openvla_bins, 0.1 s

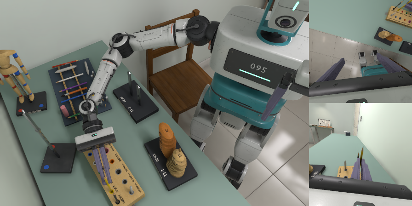R -155 251 755, 33 88 -35, -94 27 -21, 6. L 330 56 543, 0 60 80, -86 -41 31, 128. Base. Camera 884, 0 -60 -80

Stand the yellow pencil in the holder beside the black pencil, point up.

128 130 130 128 128 127 0 128 128 128 128 128 128 255 128 128 128
